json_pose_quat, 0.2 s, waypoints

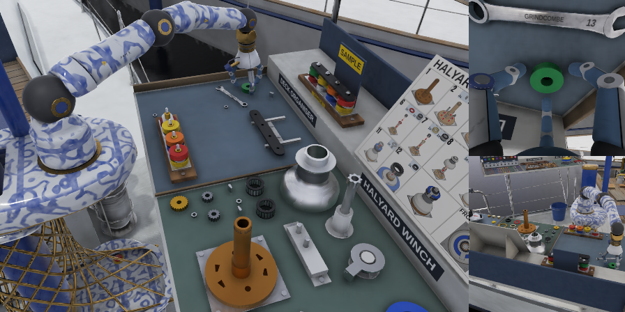R 691 243 883, 9 4 -99, 17 98 6, 71, tips 0 -43 147, 38 22 147, -38 22 147. Base. Camera 178 -838 1577, 29 69 -66, 92 -38 1
{"arm": {"position": [0.691, 0.243, 0.883], "rotation": [0.045, 0.089, 0.995, 0.024], "gripper": 0.071, "thumb": [0.000, -0.043, 0.147], "index": [0.038, 0.022, 0.147], "middle": [-0.038, 0.022, 0.147]}, "base": [0.000, 0.000, 0.000]}

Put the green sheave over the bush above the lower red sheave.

{"arm": {"position": [0.691, 0.243, 0.878], "rotation": [0.046, 0.089, 0.995, 0.025], "gripper": 0.063, "thumb": [0.000, -0.038, 0.147], "index": [0.034, 0.019, 0.147], "middle": [-0.035, 0.020, 0.147]}}
